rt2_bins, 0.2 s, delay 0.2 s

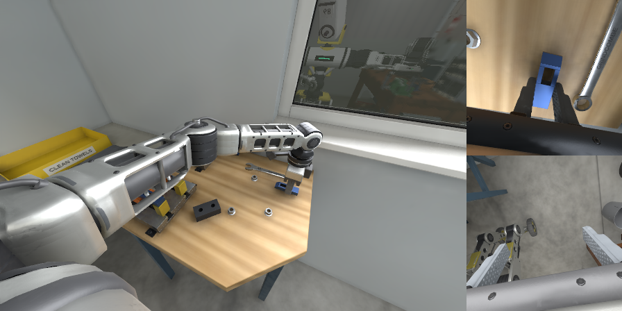R 270 -419 205, 0 0 -100, -7 -100 0, 110. L 533 15 30, 0 0 -100, 100 -2 0, 26. Base. Camera 119 37 456, 71 34 -61, 43 -90 0

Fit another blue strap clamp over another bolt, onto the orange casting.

0 128 128 128 128 128 128 0 112 160 142 127 129 129 255 128 128 128
